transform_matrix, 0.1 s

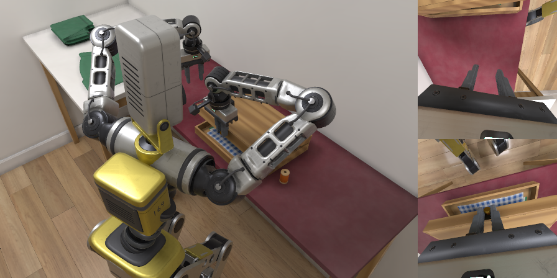R 281 -70 128, 7 -2 -100, 34 94 0, 15. L 463 163 142, 0 0 -100, -81 58 0, 40. Base. Camera -443 -512 934, 59 40 -70, 54 -84 -3
right matrix: -0.939 0.336 0.068 0.281 0.335 0.942 -0.022 -0.070 -0.071 0.002 -0.997 0.128; gripper: 0.015
left matrix: -0.582 -0.813 -0.002 0.463 -0.813 0.582 0.002 0.163 -0.001 0.003 -1.000 0.142; gripper: 0.040
base: 0.000 0.000 0.000

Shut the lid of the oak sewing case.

right matrix: -0.942 0.336 0.006 0.270 0.336 0.942 0.001 -0.066 -0.005 0.002 -1.000 0.089; gripper: 0.010
left matrix: -0.582 -0.813 -0.002 0.463 -0.813 0.582 0.002 0.163 -0.001 0.003 -1.000 0.141
base: 0.000 0.000 -0.001
